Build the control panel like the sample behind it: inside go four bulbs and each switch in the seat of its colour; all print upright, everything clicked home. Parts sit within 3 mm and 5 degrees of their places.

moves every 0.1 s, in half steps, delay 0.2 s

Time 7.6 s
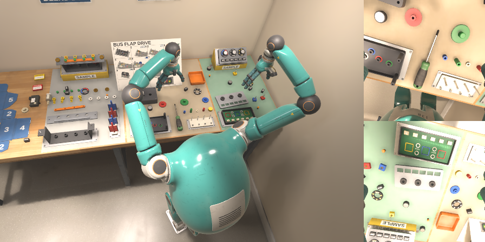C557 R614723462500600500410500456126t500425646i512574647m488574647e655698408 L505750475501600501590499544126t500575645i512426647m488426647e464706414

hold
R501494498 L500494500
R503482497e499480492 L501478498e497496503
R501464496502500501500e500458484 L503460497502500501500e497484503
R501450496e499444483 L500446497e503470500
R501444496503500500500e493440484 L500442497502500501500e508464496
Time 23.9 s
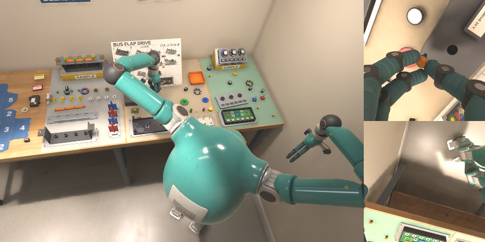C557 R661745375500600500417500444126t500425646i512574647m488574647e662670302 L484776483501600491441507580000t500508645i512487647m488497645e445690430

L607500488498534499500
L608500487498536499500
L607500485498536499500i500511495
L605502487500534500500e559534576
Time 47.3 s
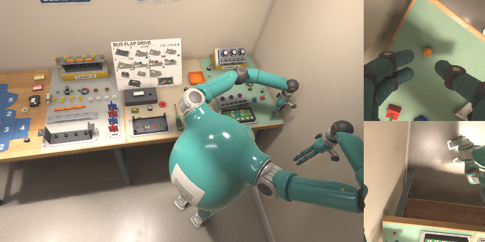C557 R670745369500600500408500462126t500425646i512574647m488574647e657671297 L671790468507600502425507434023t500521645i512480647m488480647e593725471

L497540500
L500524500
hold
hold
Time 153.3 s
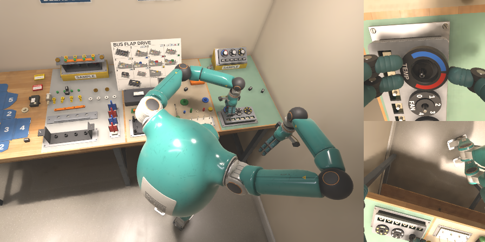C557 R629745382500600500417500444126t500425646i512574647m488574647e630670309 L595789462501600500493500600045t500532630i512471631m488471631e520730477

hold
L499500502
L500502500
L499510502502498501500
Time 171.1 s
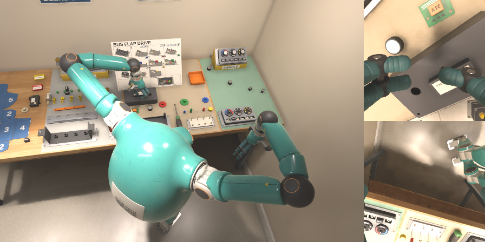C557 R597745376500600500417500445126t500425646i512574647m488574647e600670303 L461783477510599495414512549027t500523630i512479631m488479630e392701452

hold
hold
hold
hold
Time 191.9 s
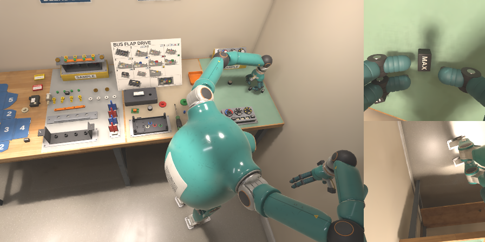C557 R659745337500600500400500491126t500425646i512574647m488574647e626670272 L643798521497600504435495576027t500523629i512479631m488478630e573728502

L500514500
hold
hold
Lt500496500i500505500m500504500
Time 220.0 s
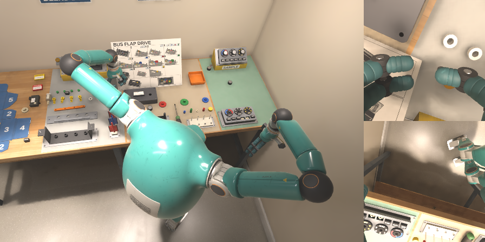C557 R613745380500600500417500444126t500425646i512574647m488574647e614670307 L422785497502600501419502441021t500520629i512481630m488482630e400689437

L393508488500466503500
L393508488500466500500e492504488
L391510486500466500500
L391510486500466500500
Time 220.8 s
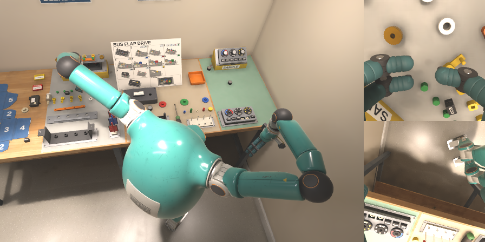C557 R613745380500600500417500444126t500425646i512574647m488574647e614670307 L374789492502600502460502408021t500520629i512481630m488482630e398689433

L404512502500464500500
L418508507502466501500
L437506510500466503500
L459504508500474503500
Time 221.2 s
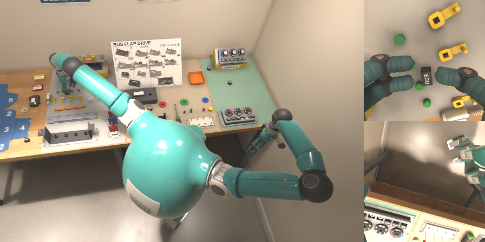C557 R613745380500600500417500444126t500425646i512574647m488574647e614670307 L353792491501600502485502401021t500520629i512481630m488482630e398697442

L483502504502488501500
L496500502500496500500
hold
hold
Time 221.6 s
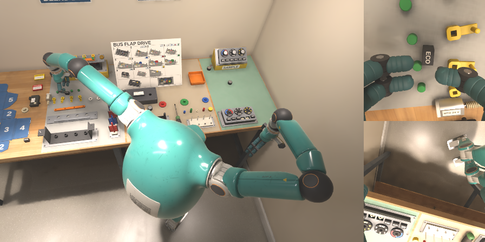C557 R613745380500600500417500444126t500425646i512574647m488574647e614670307 L346793493500600502500502400021t500520629i512481630m488482630e400705449

hold
L500520497
L500542494502498501500
L500550494
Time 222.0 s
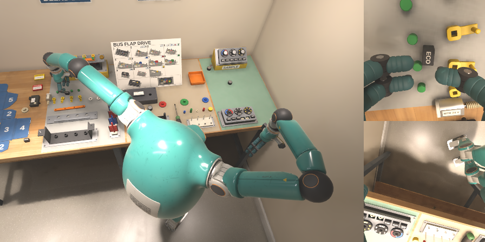C557 R613745380500600500417500444126t500425646i512574647m488574647e614670307 L346793493500600502500502400021t500520629i512481630m488482630e400706449

L500542497e498528509
L498524499500500500500
L498508499
hold
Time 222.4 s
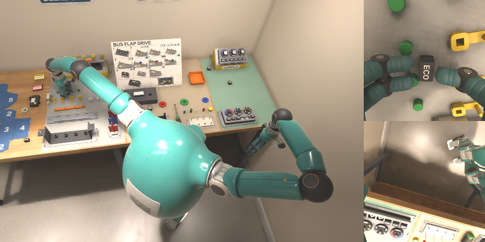C557 R613745380500600500417500444126t500425646i512574647m488574647e614670307 L346803492500600502501502400021t500520629i512481630m488482630e400711452

Lt500497500i500504500m500503500
Lt500496500i500505500m500504500
Lt500496500
Lt500496500i500505500m500504501
Lt500502500i500502500m500504501
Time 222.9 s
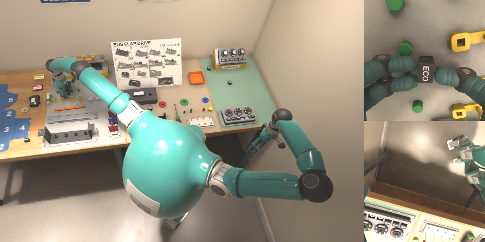C557 R613745380500600500417500444126t500425646i512574647m488574647e614670307 L346803492500600502501502400017t500518629i512484630m488484630e400711452

Lt500500499i500501499m500501500
Lt500498498i500502499m500501499
Lt500495497i500503498m500502498
hold
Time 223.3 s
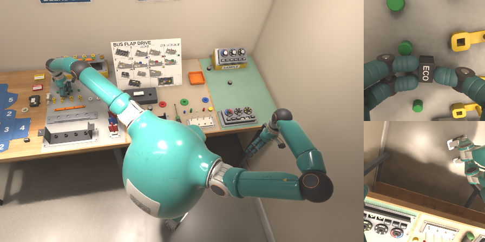C557 R613745380500600500417500444126t500425646i512574647m488574647e614670307 L346803492500600502501502400014t500518630i512486631m488487631e400711452

Lt500495498i500504498m500503498
Lm500503499
hold
hold
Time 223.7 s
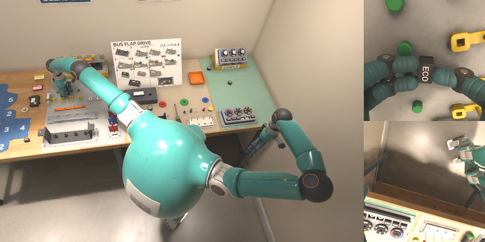C557 R613745380500600500417500444126t500425646i512574647m488574647e614670307 L346803492500600502501502400012t500516628i512487630m488486630e400711452

L500486500m500504499
L502470501500502500500
L516458503500512500500
L536456501498522499500
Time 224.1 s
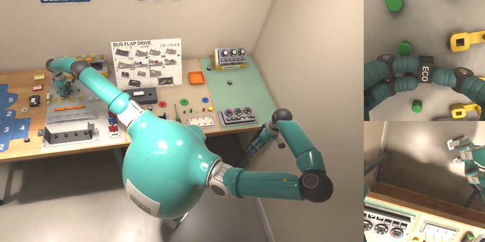C557 R613745380500600500417500444126t500425646i512574647m488574647e614670307 L346802492500600502501502400012t500516629i512487630m488486630e400711451

L567464499497528497500
L592472499497532497500
L607476501498534499500
L609480501498536499500
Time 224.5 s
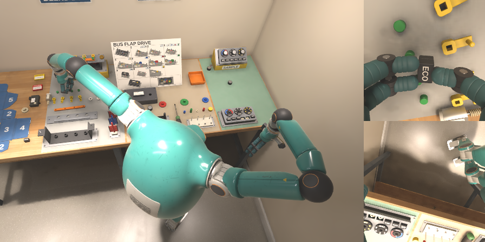C557 R613745380500600500417500444126t500425646i512574647m488574647e614670307 L353793492501600501487501401012t500516629i512487630m488487630e399699445

L613486499498536499500
L615488498498534499500
L613488496498534499500
L613488496497534497500
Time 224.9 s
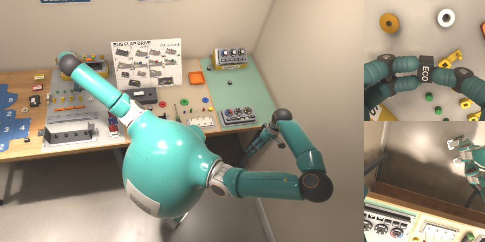C557 R613745380500600500417500444126t500425646i512574647m488574647e614670307 L377789492501600500462501408012t500516629i512487630m488487630e399688435

L613488496497534497500
L612490495498534499500
L613492493497534500500
L613492493497534500500
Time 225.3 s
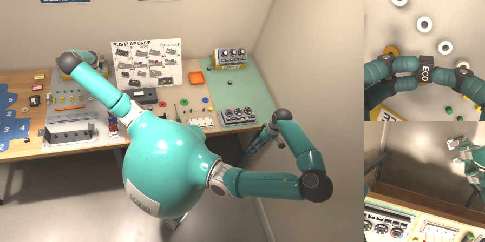C557 R613745380500600500417500444126t500425646i512574647m488574647e614670307 L402786492501600499439500420012t500516629i512487630m488487630e401682433

L613492493497534497500
L611490492497534497500
L611490492498534499500
L613492491497534500500
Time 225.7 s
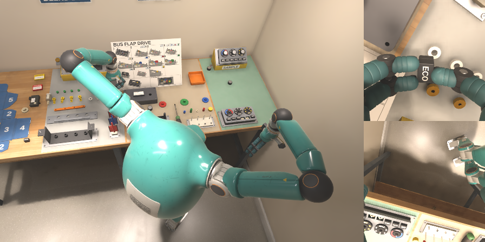C557 R613745380500600500417500444126t500425646i512574647m488574647e614670307 L427784490500600497421498439012t500516629i512487630m488487630e403683436

L614494489497534500500t500496499i500504499m500504497
L613494488500536500500
L613494488500536500500
L612494485497534500500
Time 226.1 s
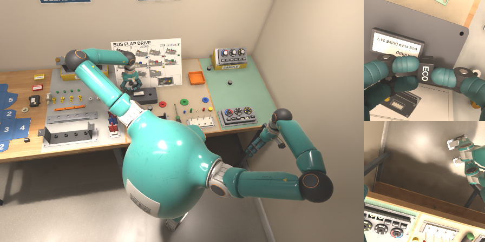C557 R613745380500600500417500444126t500425646i512574647m488574647e614670307 L451782488499600495408497461012t500516629i512487630m488487630e403690445

L612494485497534500500e545584580
Re501502498 L609494485499534502500e562564576
L591496485500528500500e565526560
L572490490501520498500e556492539
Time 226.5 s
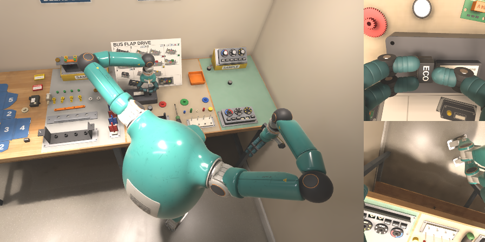C557 R613745380500600500417500444126t500425646i512574647m488574647e615671307 L475781485497600495401496486012t500516630i512487630m488487629e409707460

L558506487497518500500e556496537
L564498489500520500500e558504536
L584498485500526500500e576518543
L605500479499532502500
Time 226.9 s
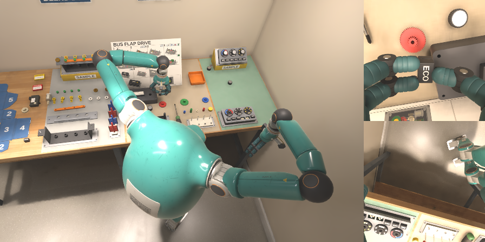C557 R613745380500600500417500444126t500425646i512574647m488574647e614670307 L492780482496600495400496504012t500516630i512487630m488487629e423710471

L610496478499534502500
L612500477499534502500
L610502475500534500500
L610506475500534500500
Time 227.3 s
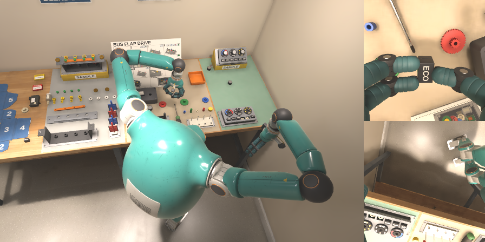C557 R613745380500600500417500444126t500425646i512574647m488574647e615671307 L513780478493600496404495526012t500516630i512487630m488487629e443715481

L612508477500534500500t500495497m500503499
L610508478500534500500
L603510480500534500500
L588510486502534501500
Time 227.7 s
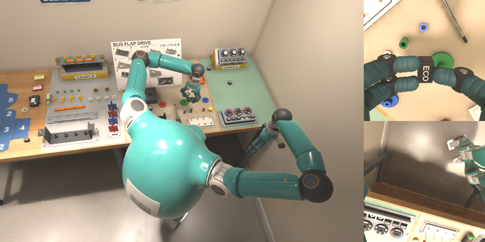C557 R613745380500600500417500444126t500425646i512574647m488574647e615671307 L537781473491600497413494550012t500516630i512487630m488487629e468720484

L569508490502534501500
L549506492500530500500
L524504497500518500500
hold
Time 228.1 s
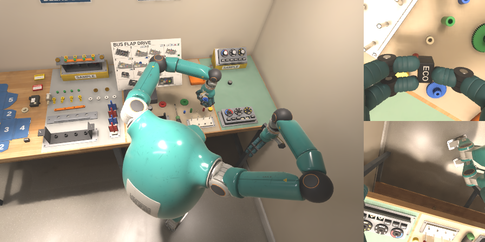C557 R613745380500600500417500444126t500425646i512574647m488574647e615671307 L557783469489599500429492570012t500516629i512487630m488487630e489722481

hold
hold
L500500500 B504497500
B511490500
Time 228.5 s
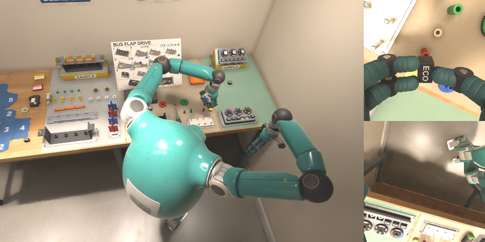C557 R613745380500600500417500444126t500425646i512574647m488574647e615671307 L560783469489599501435492576012t500516629i512487630m488487630e492723480

B520481499
B526475499
B529472499
B527474499
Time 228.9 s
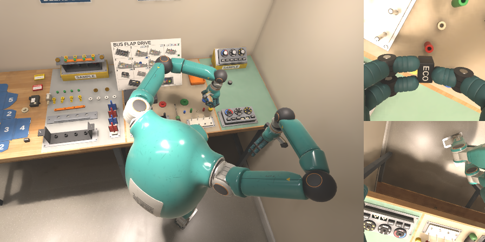C557 R618745381500600500417500444126t500425646i512574647m488574647e620671308 L565783470490599501435493576012t500516629i512487630m488487630e498723481

B522479499
B513487500
hold
hold
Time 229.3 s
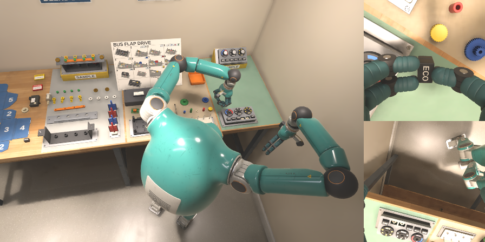C557 R635745384500600500417499445126t500425646i512574647m488574647e636671310 L582783473489599501435492576012t500516629i512487630m488487630e514723484

hold
hold
hold
hold
